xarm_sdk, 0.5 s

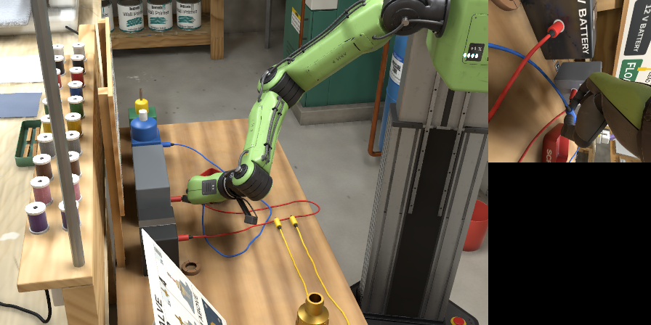R 194 -587 62, -73 -14 -67, 19 -98 0, 2, tips 18 34 106, 18 58 108, 6 45 62, -10 43 55. Base. Camera 1408 -357 949, -84 -9 -53, -12 99 2
arm.set_servo_cartesian([194.0, -587.3, 62.1, 179.8, 48.2, 10.7])
arm.set_gripper_position(21)
arm.move_thumb(18.1, 34.3, 106.5)
arm.move_index(18.2, 58.4, 108.1)
arm.move_middle(6.4, 45.0, 62.4)
arm.move_ring(-10.2, 43.1, 55.4)
base.move(0.0, 0.0, 0.0)

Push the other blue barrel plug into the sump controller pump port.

arm.set_servo_cartesian([195.5, -595.2, 69.2, 188.0, 51.1, 36.5])
arm.set_gripper_position(2)
arm.move_thumb(19.8, 45.0, 101.6)
arm.move_index(20.3, 47.6, 101.6)
arm.move_middle(6.4, 45.4, 62.0)
arm.move_ring(-10.1, 42.3, 56.0)
